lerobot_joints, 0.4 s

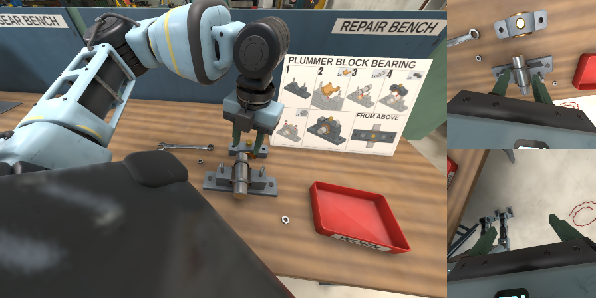R joints 45 115 18 124 130 -101 39, 310 -381 255, 0 0 -100, 0 -100 0, 110. L joints 141 51 -93 123 108 -94 87, 411 210 135, 0 0 -100, 26 -97 0, 45. Torso joints 362. Base. Head 46 47. Camera 185 58 403, 47 50 -73, 72 -69 0
{"right_j1.pos": 44.6, "right_j2.pos": 115.3, "right_j3.pos": 18.2, "right_j4.pos": 123.8, "right_j5.pos": 129.6, "right_j6.pos": -101.0, "right_j7.pos": 38.6, "right_grip.pos": 100, "left_j1.pos": 141.3, "left_j2.pos": 51.1, "left_j3.pos": -93.4, "left_j4.pos": 123.1, "left_j5.pos": 107.8, "left_j6.pos": -93.7, "left_j7.pos": 87.1, "left_grip.pos": 40, "t1.pos": 361.7, "forward.pos": 0.0, "left.pos": 0.0, "turn_left.pos": 0.0, "pan.pos": 46.3, "tilt.pos": 46.7}

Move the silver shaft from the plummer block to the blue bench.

{"right_j1.pos": 44.5, "right_j2.pos": 115.3, "right_j3.pos": 18.1, "right_j4.pos": 123.8, "right_j5.pos": 129.5, "right_j6.pos": -100.9, "right_j7.pos": 38.7, "right_grip.pos": 100, "left_j1.pos": 140.0, "left_j2.pos": 50.3, "left_j3.pos": -97.3, "left_j4.pos": 130.6, "left_j5.pos": 104.7, "left_j6.pos": -87.9, "left_j7.pos": 118.7, "left_grip.pos": 40, "t1.pos": 362.3, "forward.pos": 0.0, "left.pos": -0.1, "turn_left.pos": 0.0, "pan.pos": 46.3, "tilt.pos": 46.7}
